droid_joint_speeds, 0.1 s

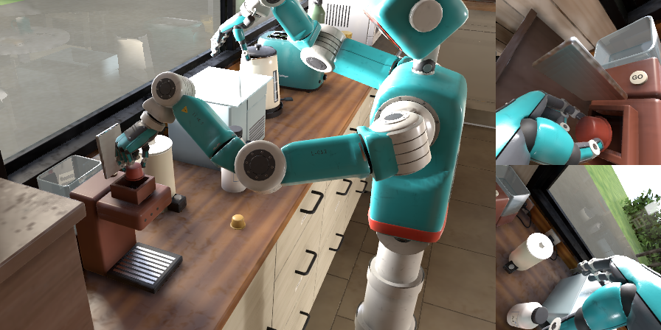R joints 100 6 -45 72 45 -113 44, 415 -25 1248, 0 0 -100, 100 0 0, 63, tips 10 -8 81, 14 69 82, 3 70 83, -8 70 80, -19 69 68. L joints 73 25 -30 65 13 -98 54, 482 251 1107, 7 -5 -100, -66 -75 -1, 14, tips 10 -13 82, 10 -45 83, 4 -29 42, -7 -26 39, -14 -27 35. Torso joints 450. Camera -13 873 1545, 34 -80 -49, -92 -40 2

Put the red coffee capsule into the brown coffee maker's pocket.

[0.00, 0.00, 0.00, 0.00, 0.00, 0.00, 0.00, 0.00, 0.000, 0.000, 0.000, 0.000, 0.000, 0.000, 0.000, 0.000, 0.000, 0.000, 0.000, 0.000, 0.000, 0.000, 0.000, 0.00, -0.03, -0.01, -0.10, -0.02, 0.08, 0.00, 1.00, 0.000, 0.000, 0.000, 0.000, 0.000, 0.000, 0.000, 0.000, 0.000, 0.000, 0.000, 0.000, 0.000, 0.000, 0.000, 0.000]
